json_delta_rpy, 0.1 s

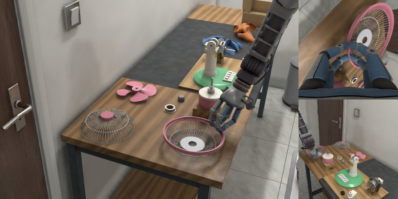R 667 -117 47, 32 42 -85, 52 67 53, 0, tips 19 -6 146, 18 9 146, -18 9 146, -18 -5 145. Camera 444 1005 830, 34 -78 -52, -91 -40 1

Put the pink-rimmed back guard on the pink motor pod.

{"arm": {"position": {"x": -0.2, "y": -0.4, "z": 0.8}}}
